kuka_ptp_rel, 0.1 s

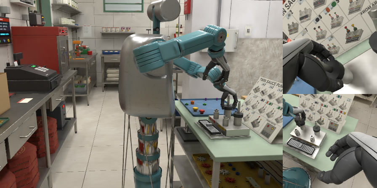R joints 96 107 -73 134 -63 77 -145, 258 -323 334, -35 43 -83, 94 13 -33, 40, tips 15 19 125, 21 74 125, 4 74 125. L joints 64 8 -82 97 23 -103 95, 460 -3 119, 1 1 -100, -96 -28 -1, 48, tips 15 -14 124, 24 -78 126, 7 -78 125. Torso joints 403. Base. Camera -53 -1414 529, 1 97 -23, 100 -1 0

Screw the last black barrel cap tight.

R: PTP_REL {A1 0.02, A2 0.02, A3 0.03, A4 0.09, A5 0.00, A6 -0.01, A7 0.07}
L: PTP_REL {A1 -0.08, A2 -0.09, A3 0.15, A4 -0.14, A5 0.12, A6 -0.26, A7 0.25}
L: GRIP(42.7)
L: SET_thumb({thumb_x -0.2, thumb_y 4.5, thumb_z 0.0})
L: SET_index({index_x 0.0, index_y 2.2, index_z 0.0})
L: SET_middle({middle_x 0.0, middle_y 2.3, middle_z 0.0})
